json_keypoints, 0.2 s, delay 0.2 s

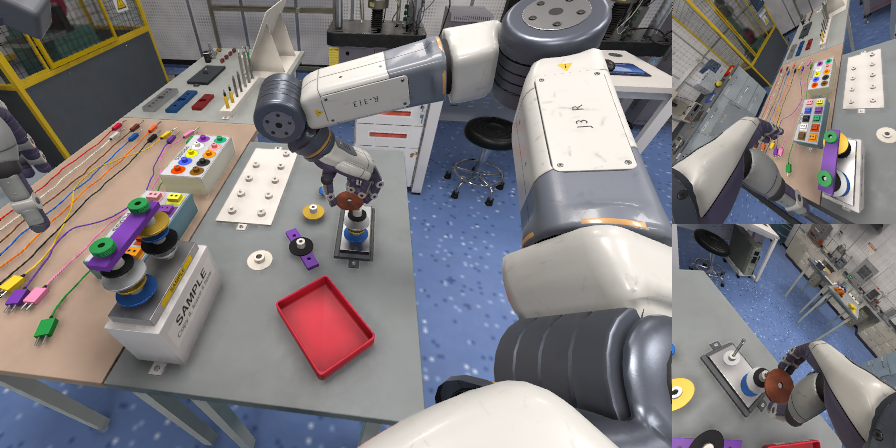R 475 -336 158, 0 -2 -100, -38 -93 2, 48, tips 15 15 124, 24 78 125, 7 78 125, -10 43 56, -22 42 51. L 524 64 328, 0 0 -100, -100 0 0, 96, tips 15 12 123, 21 -106 124, 4 -106 125, -13 -107 122, -28 -104 102. Base. Head -36 45. Camera 116 -47 538, 58 -42 -70, -58 -81 0
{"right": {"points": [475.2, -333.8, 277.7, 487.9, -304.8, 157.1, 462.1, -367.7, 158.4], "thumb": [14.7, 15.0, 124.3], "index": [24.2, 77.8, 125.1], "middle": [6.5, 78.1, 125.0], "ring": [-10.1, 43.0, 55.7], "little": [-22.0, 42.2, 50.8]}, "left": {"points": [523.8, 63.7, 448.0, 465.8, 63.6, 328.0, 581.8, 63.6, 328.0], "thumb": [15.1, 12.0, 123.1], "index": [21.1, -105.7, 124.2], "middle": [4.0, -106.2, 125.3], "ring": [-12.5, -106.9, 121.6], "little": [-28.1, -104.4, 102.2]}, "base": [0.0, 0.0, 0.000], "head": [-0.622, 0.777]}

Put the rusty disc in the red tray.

{"right": {"points": [414.4, -258.1, 237.5, 428.8, -238.8, 116.9, 396.4, -281.1, 118.1], "thumb": [16.1, 29.4, 122.4], "index": [23.5, 70.8, 124.4], "middle": [6.0, 70.7, 123.2], "ring": [-10.2, 43.3, 55.6], "little": [-21.7, 42.2, 50.7]}, "left": {"points": [523.8, 63.2, 448.1, 465.8, 63.2, 328.1, 581.8, 63.2, 328.2]}, "base": [-0.1, 0.0, 0.000]}
